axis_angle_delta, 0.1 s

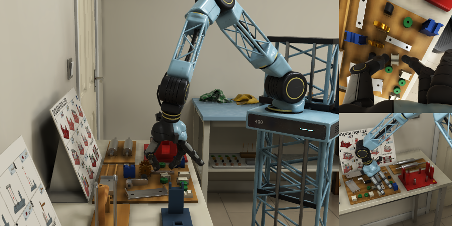R 697 -150 919, -13 -23 -96, -86 51 0, 32, tips 0 -29 175, 30 123 158, 0 26 178, -30 122 159. Base. Camera 1805 712 1404, -78 -59 -21, -61 79 2

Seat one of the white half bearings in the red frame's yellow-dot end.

position: 0.0 0.1 -0.4; gripper: 3.3; thumb: 0.0 -0.1 0.0; index: 0.0 0.2 -0.1; middle: 0.0 0.0 0.0; ring: 0.0 0.2 -0.2
base: 0.0 0.0 0.0
